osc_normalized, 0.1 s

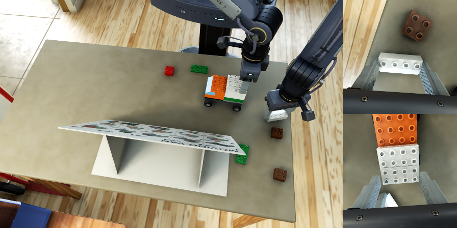R 406 198 119, 0 0 -100, -99 -12 0, 62. L 433 331 26, 0 1 -100, 47 -88 -1, 62. Base. Camera 899 169 773, -42 -20 -88, -33 94 -5

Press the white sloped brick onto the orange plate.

[-0.045, -0.077, 0.038, 0.000, 0.000, 0.000, -0.12, -0.002, -0.013, 0.116, 0.000, 0.001, 0.057, 0.06, 0.000, 0.000, 0.000]
